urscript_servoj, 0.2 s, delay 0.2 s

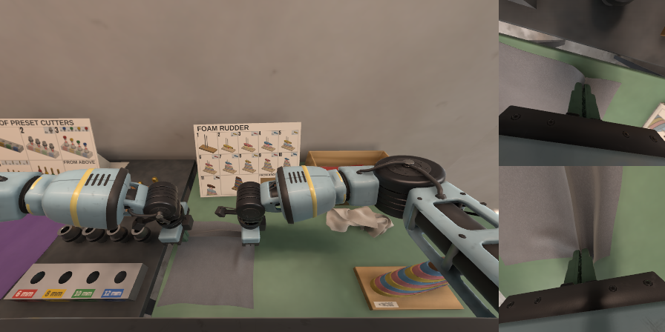R joints 100 13 -106 100 77 -74 -2, 398 -1 41, 0 1 -100, 100 4 0, 3. L joints 110 45 -119 116 -104 64 -13, 401 213 41, 1 0 -100, 100 3 1, 3. Torso joints 463. Base. Head 0 43. Camera 161 0 586, 73 0 -68, 0 -100 0
servoj([1.7369, 0.2218, -1.8422, 1.7384, 1.3467, -1.2909, -0.0369]) # right
rq_move(249) # right
servoj([1.9113, 0.7861, -2.0760, 2.0323, -1.8193, 1.1202, -0.2352]) # left
rq_move(249) # left
set_torso([0.463])
set_base([0.000, 0.000, 0.0000])
set_head([-0.0009, 0.7518])

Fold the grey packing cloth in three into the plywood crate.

servoj([1.8516, 0.2913, -1.7624, 1.8807, 1.4666, -1.3896, -0.0037]) # right
rq_move(243) # right
servoj([2.0434, 0.8012, -2.0039, 2.1485, -1.6789, 1.2407, -0.1947]) # left
rq_move(243) # left
set_torso([0.465])
set_base([0.000, 0.000, 0.0001])
set_head([-0.0013, 0.7490])
